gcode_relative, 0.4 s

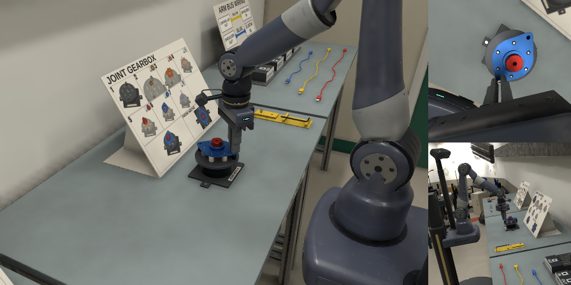R 406 -57 94, 0 0 -100, 74 -67 0, 9. Base. Camera 114 700 584, 36 -78 -51, -91 -42 0

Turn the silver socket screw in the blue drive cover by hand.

G91 G1 X0.0 Y0.3 Z-0.1 A0.6 B-0.1 C-48.1 S5.7
